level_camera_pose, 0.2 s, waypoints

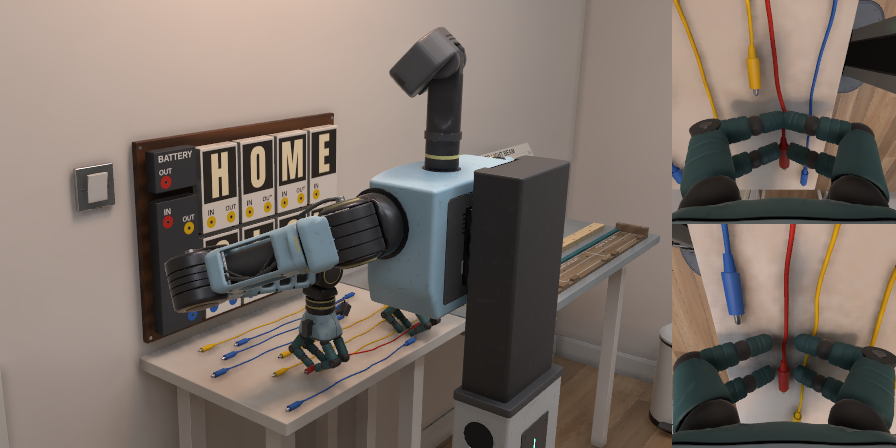R 183 749 1718, 0 100 -1, -80 0 60, 17, tips 19 -17 109, 19 16 109, -19 17 109, -19 -17 109. L -25 718 1460, 0 100 0, 77 0 -64, 0, tips 19 4 107, 19 -5 106, -19 -10 107, -19 10 106. Base. Camera 741, 0 27 96, 100 -1 0
R546687680500600499420500560017t500500500i500500500m500500500r500500500 L494680615500600500577500436000t500500500i500500500m500500500r500500500 B500500500

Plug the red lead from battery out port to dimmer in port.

R546689679500600499420500560009t500505501i500496501m500496501r500504501 L494680615500600500578500437000t500487488i500519480m500519482r500481482 B501501500
